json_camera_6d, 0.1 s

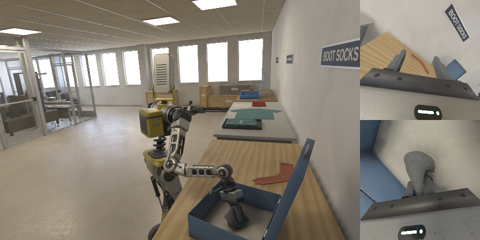R 258 436 956, 25 96 -15, -40 25 88, 16. L 195 -80 1853, 90 6 -44, -41 -27 -87, 70. Base. Camera 1513, -6 -97 -24
{"right": {"position": [0.258, 0.436, 0.956], "rotation": [-0.882, 0.162, -0.442, -0.397, 0.247, 0.884], "gripper": 0.016}, "left": {"position": [0.195, -0.080, 1.853], "rotation": [0.166, -0.961, 0.219, -0.410, -0.269, -0.872], "gripper": 0.070}, "base": [0.000, 0.000, 0.000]}

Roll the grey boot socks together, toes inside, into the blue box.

{"right": {"position": [0.256, 0.448, 0.965], "rotation": [-0.884, 0.164, -0.437, -0.394, 0.241, 0.887], "gripper": 0.009}, "left": {"position": [0.195, -0.080, 1.853], "rotation": [0.165, -0.962, 0.219, -0.411, -0.269, -0.871], "gripper": 0.070}, "base": [0.000, 0.000, 0.000]}
